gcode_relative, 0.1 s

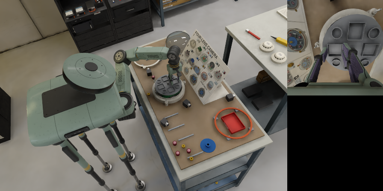R 608 122 101, 0 0 -100, -100 -1 0, 42. Base. Camera 236 -816 1312, 9 60 -80, 93 -33 -14

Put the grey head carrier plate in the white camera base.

G91 G1 X0.3 Y0.0 Z-2.3 A0.0 B0.0 C0.0 S33.1
